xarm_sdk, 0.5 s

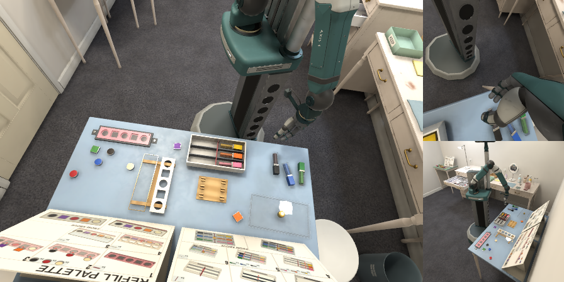R 23 431 881, 59 13 -80, -78 -17 -60, 33, tips 14 23 125, 21 70 126, 4 71 125. Base. Camera 441 757 1599, -19 -44 -88, -97 24 9
arm.set_servo_cartesian([23.1, 430.8, 881.5, -143.0, 0.2, -77.5])
arm.set_gripper_position(293)
arm.move_thumb(14.5, 22.5, 124.6)
arm.move_index(21.1, 70.4, 125.5)
arm.move_middle(4.4, 71.0, 125.2)
base.move(0.0, 0.0, 0.0)

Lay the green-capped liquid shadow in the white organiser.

arm.set_servo_cartesian([22.4, 430.9, 881.3, -143.1, 0.2, -77.4])
arm.move_thumb(14.6, 22.4, 124.6)
arm.move_index(21.0, 70.5, 125.5)
arm.move_middle(4.4, 71.1, 125.2)
base.move(56.6, 4.0, 8.2)
